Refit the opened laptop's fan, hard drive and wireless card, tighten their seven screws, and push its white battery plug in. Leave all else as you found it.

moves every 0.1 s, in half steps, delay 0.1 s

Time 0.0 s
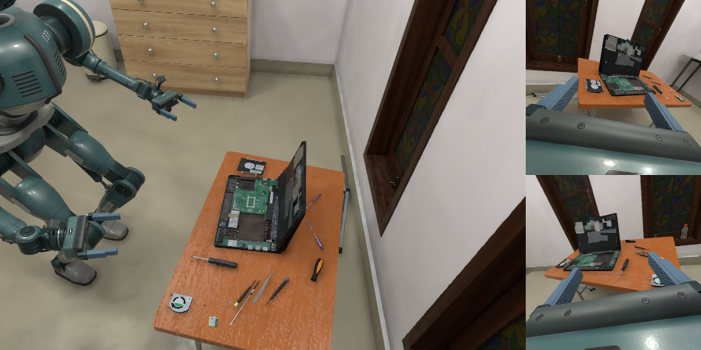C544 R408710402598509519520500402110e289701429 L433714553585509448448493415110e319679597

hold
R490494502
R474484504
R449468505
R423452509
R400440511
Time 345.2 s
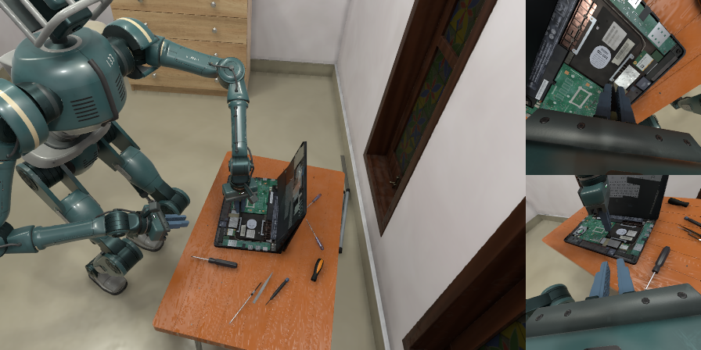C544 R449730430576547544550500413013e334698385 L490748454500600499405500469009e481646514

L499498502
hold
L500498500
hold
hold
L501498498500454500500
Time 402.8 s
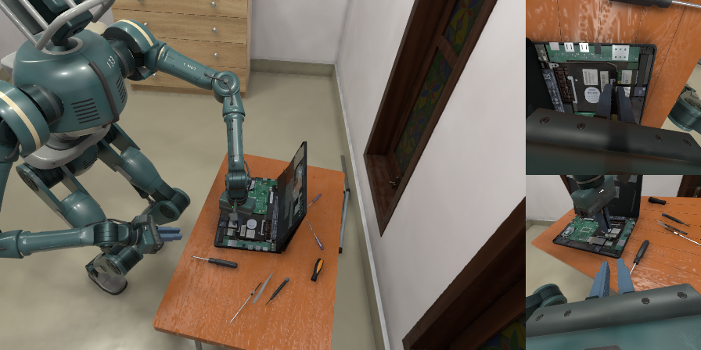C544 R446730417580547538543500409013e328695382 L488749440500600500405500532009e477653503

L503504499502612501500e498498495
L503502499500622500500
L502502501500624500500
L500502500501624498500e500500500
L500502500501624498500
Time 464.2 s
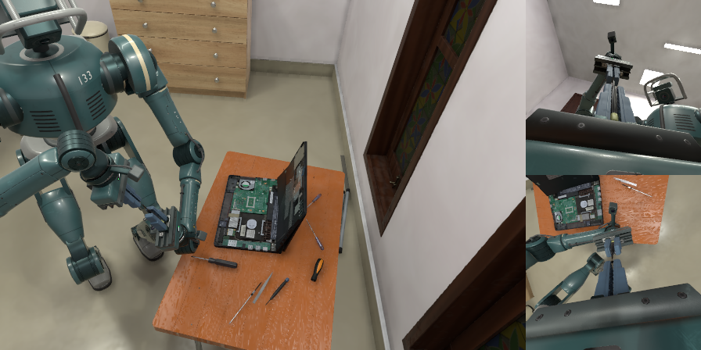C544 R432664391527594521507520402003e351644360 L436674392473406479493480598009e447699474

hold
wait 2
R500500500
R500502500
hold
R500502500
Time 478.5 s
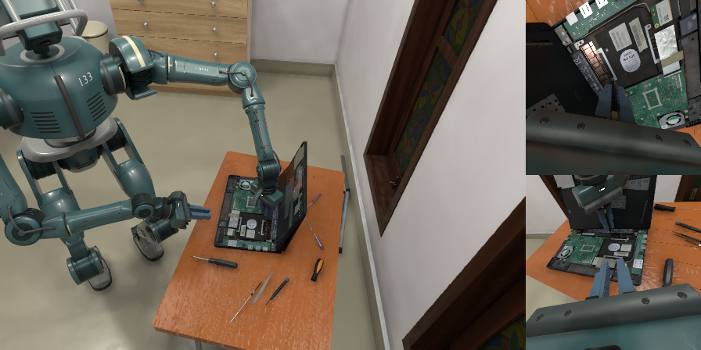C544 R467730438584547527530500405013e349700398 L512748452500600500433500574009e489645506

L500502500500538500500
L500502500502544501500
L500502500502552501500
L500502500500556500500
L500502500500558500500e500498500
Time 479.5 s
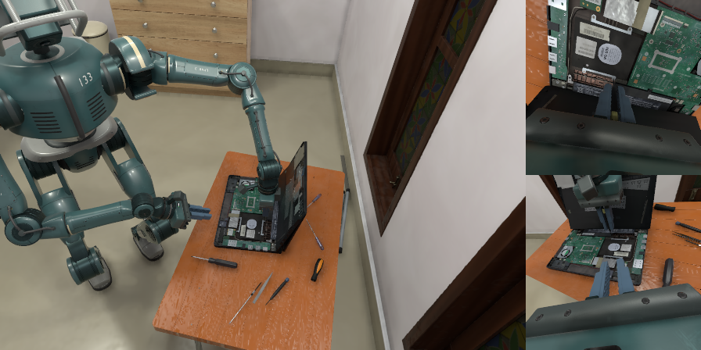C544 R467730438584547527530500405013e349701398 L513748452500600500512500599009e489646506

hold
L498502499500522500500
L498502499501548498500e501494494
L498502499501568498500
L498502499501580498500
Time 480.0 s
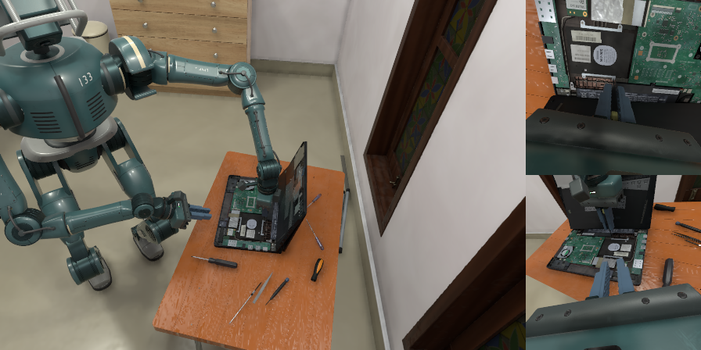C544 R467730438584547527530500405013e349700398 L512748452501600500535500594009e489645506

L498502499502590496500
L498504499503598497500
L498504499503600497500e501498498
L498504499503602499500
L498504499503602499500
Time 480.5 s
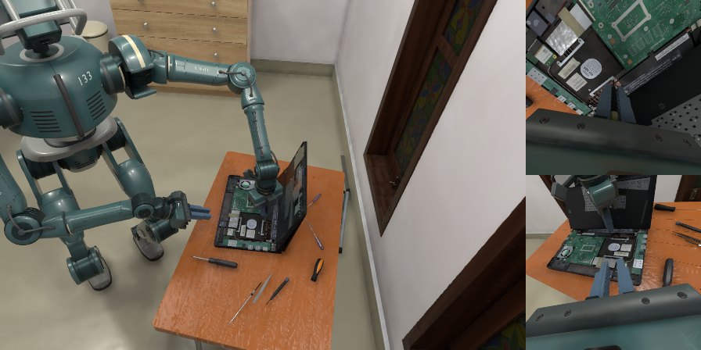C544 R467730438584547527530500405013e349700398 L512748452504600500593497536009e489645506

L498504499504602500500
L498504499504602500500e501498494
L497504501504602500500
L497504501504602502500
L497504501502594501500
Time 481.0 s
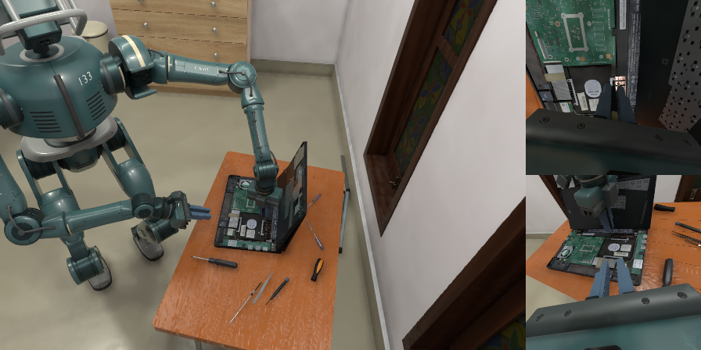C544 R467730438584547527530500405013e349700398 L512748452504600500585497447009e489645506

L499500502502560501500
L500498500500524500500
L500494500
L500492500
hold
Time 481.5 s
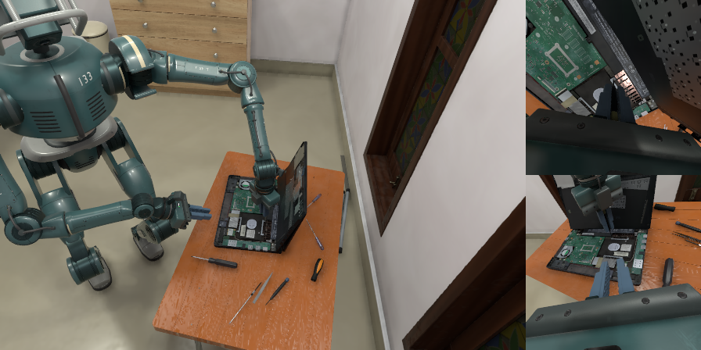C544 R467730438584547527530500405013e349700398 L511748452504600499561497420009e489645507

hold
hold
L498498499497456497500e502494496
L496500498495414491500
L496500498492394490500
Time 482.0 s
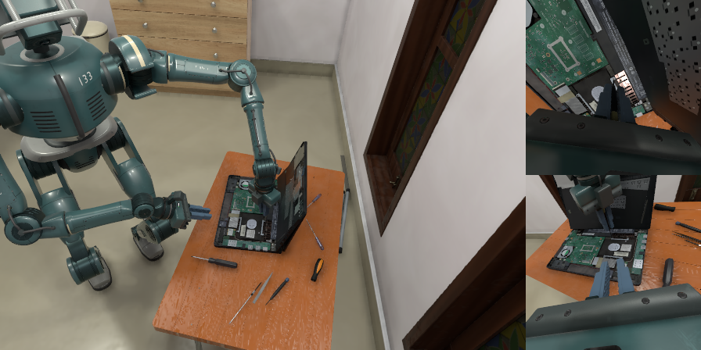C544 R467730438584547527530500405013e349700398 L511747452507600499581494442009e489644507

L498500499489394491500
L500500500487394494500e500500504
L500500500487396499500
L503500499487394500500
L502500501487394500500
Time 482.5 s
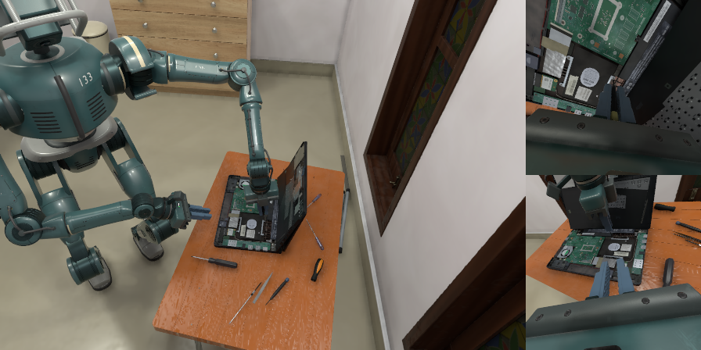C544 R467730438584547527530500405013e349701398 L511747452512599499594489533009e489645509

L501500503487394500500e500502500
L501500503487394500500
L502498501486394502500
L501500503486394502500
L501500503487394500500e500504500
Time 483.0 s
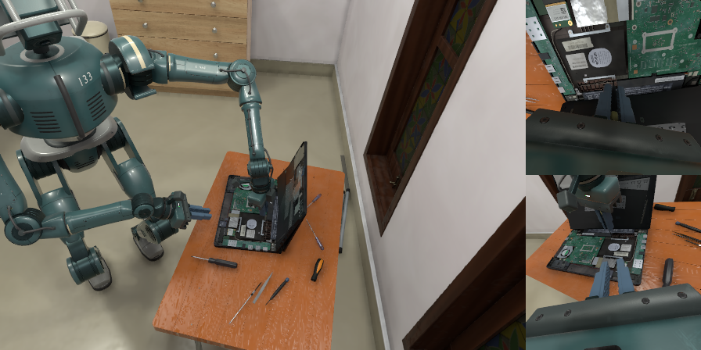C544 R467730438584547527530500405013e349700398 L511747452512599498527498596009e489646510

L499500502487394500500
L500500500487396500500
L499500502486394502500
L499500502486394502500e500504500
L499500502487394500500
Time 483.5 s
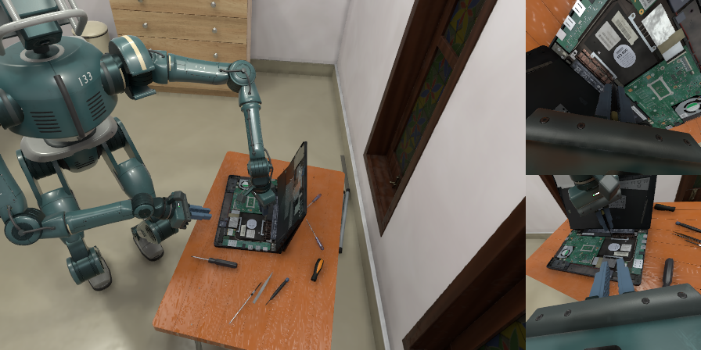C544 R467730438584547527530500405013e349700398 L511747453512599499437509577009e488647511

L500500500487396500500
L499500502488400501500
L499500502493436501500
L499500502496476500500
L500500500
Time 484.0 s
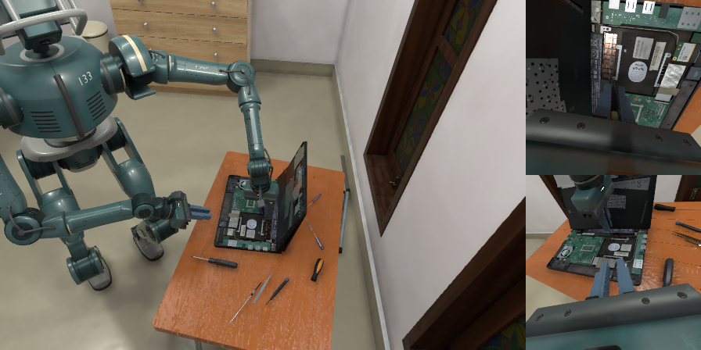C544 R467730438584547527530500405013e349700398 L511747453512599499403512521009e488648512

L500500500500500500500
L499500497
hold
hold
hold
L500506500
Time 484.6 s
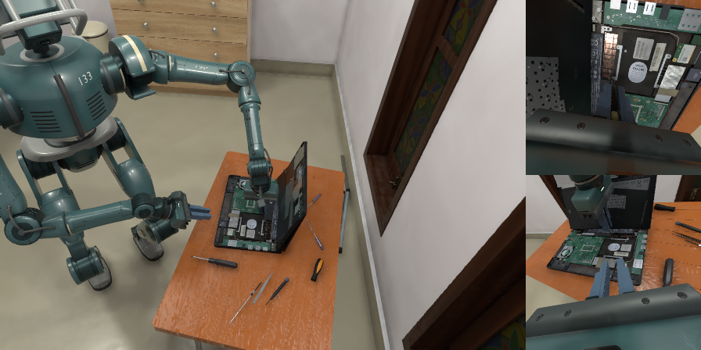C544 R467730438584547527530500405013e349700398 L511747453512599499403512521009e488648512

L500512500500508500500e502500490
L500512500506548501500e502496490
L502506501512592499500e502498490
L502506501514616498500
L503506499516622499500
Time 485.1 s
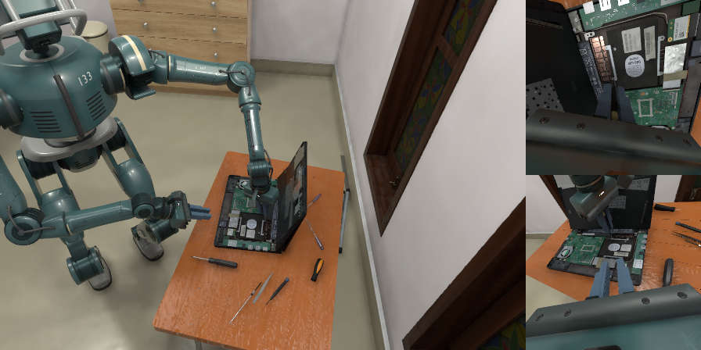C544 R467730438584547527530500405013e349700398 L511748453512599498428510569009e488648511

L501506498516622499500e503496488
L501506498516622499500
L501506498514622498500
L501506498516622499500
L499506497516624499500e502496492
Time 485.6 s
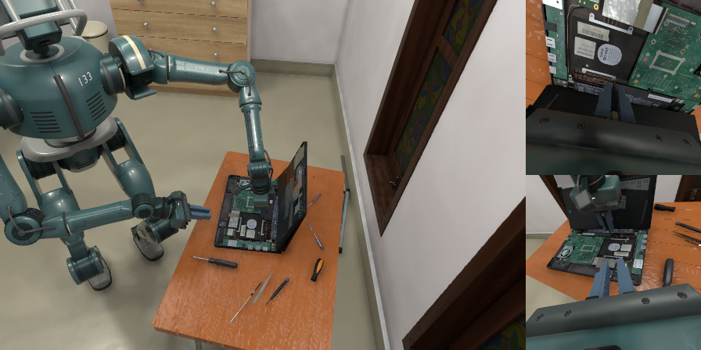C544 R467730438584547527530500405013e349700398 L511748452512599499528498596009e489647509

L498506499516622499500
L498506499515622500500
L498506499515622500500e502494492
L498506499515622500500
L497506501514622498500
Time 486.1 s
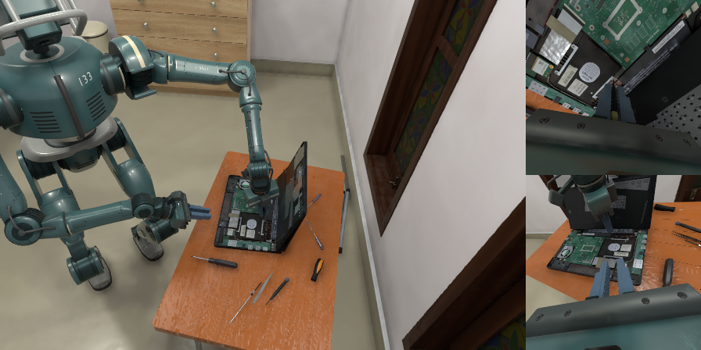C544 R467730438584547527530500405013e349700398 L511749452512599499598488518009e489645508

L497506501514622498500
L497506501516622499500
L497506501516624499500
L497506501515622500500
L498506504515624500500
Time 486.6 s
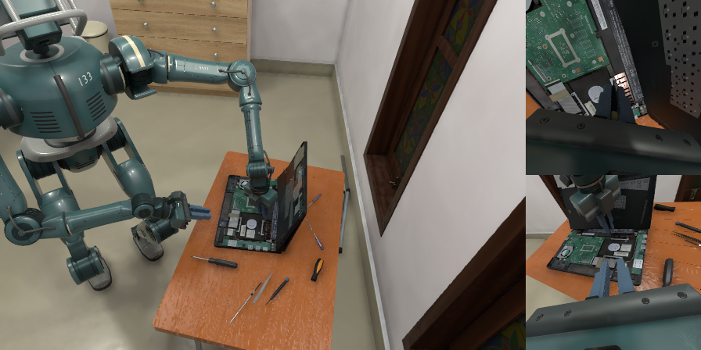C544 R467730438584547527530500405013e349700398 L511749452512599499560491421009e489645508

L498506504516622499500
L498506504516624499500
L498506504516624499500
L501506503516622499500
L501506503516622499500
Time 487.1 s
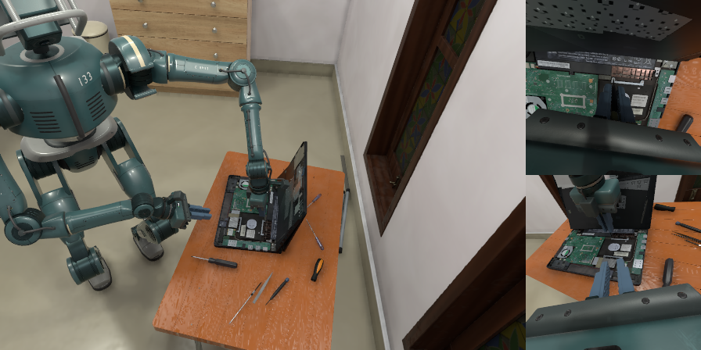C544 R467730438584547527530500405013e349700398 L510749452513599499457504410009e489645508

L501506503515622500500
L501504503515614500500
L501498503509574500500
L499492502504530500500
hold
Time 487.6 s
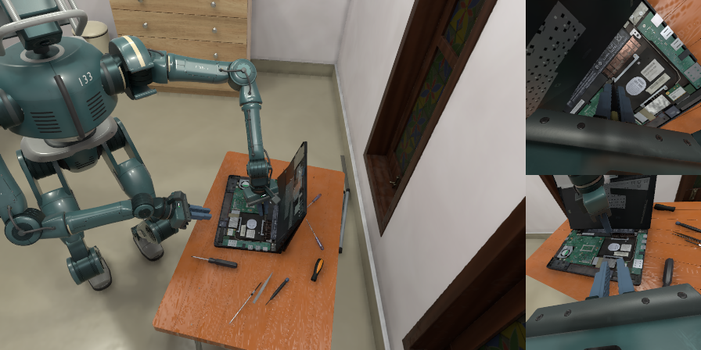C544 R467730438584547527530500405013e349700398 L511748453512599499407511465009e489644509

hold
hold
L500500500494452499500
L501500498487404500500e500502500
L500500500484382501500
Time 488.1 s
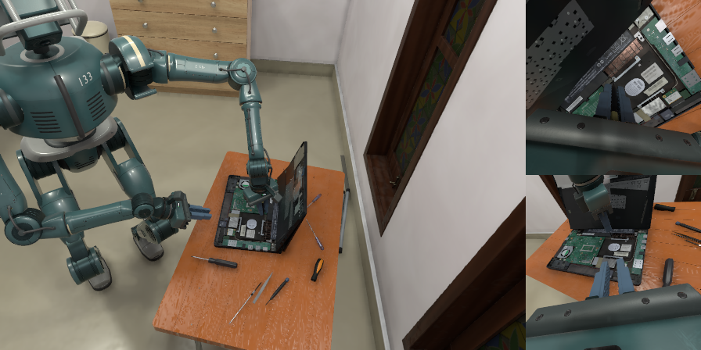C544 R467730438584547527530500405013e349700398 L511748453512599499423509437009e489644509

L501500498484380501500
L498500499486380502500
L499500497486380502500e499502502
L501500498484380501500
L501500498485380500500
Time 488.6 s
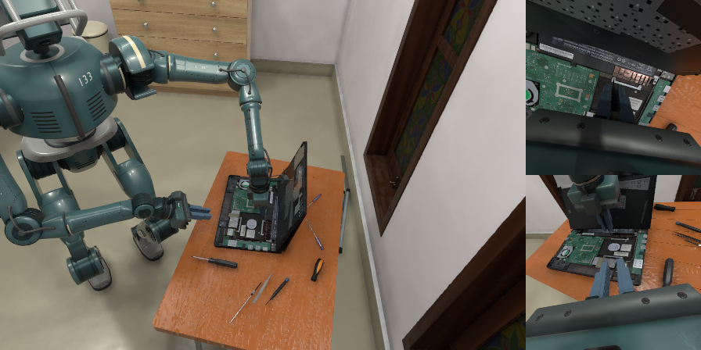C544 R467730438584547527530500405013e349701398 L511747452512599498520496402009e489646510

L500500500486380502500e499504502
L499500497486380502500
L502500496484378501500
L501500498484380501500
L502500501486380502500e499502502
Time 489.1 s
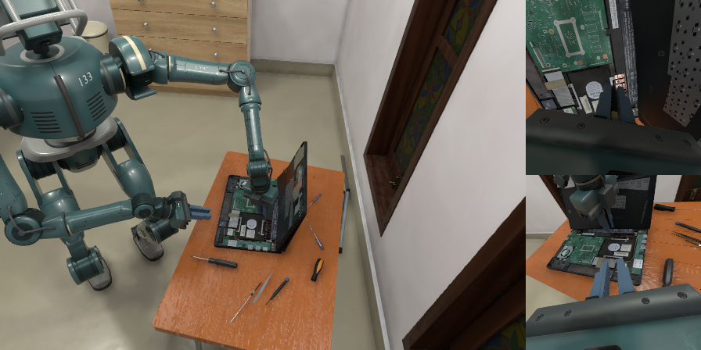C544 R467730438584547527530500405013e349700398 L511748452512599498595488473009e488648511

L502500501486380502500
L503500499485380500500
L502500501485380500500e499504502
L502500501484380501500
L502498501484380501500
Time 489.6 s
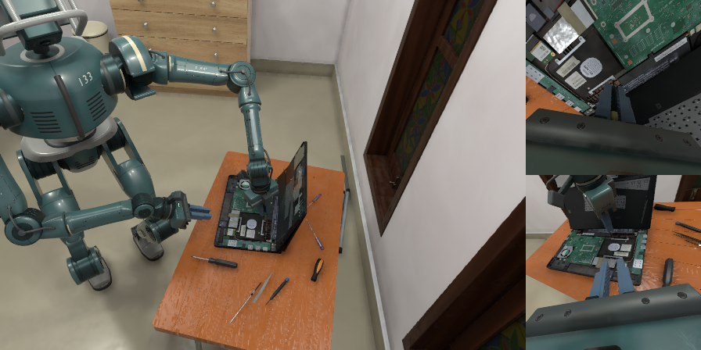C544 R467730438584547527530500405013e349700398 L511747452512599499568493573009e488648511

L501500503484380501500
L499500502484380501500e500504500
L499500502484380501500
L500500500484380501500
L501502503486380502500
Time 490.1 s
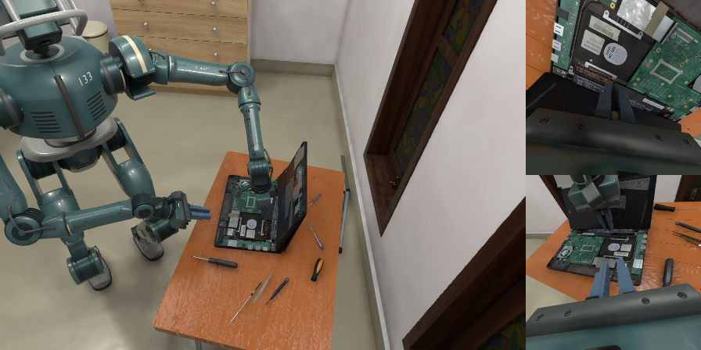C544 R467730438584547527530500405013e349700398 L511747452512599499467505594009e488650513

L501504503484380501500e500504500
L499504502484380501500
L498504499487394500500
L500506500497474501500
L501508498507562499500
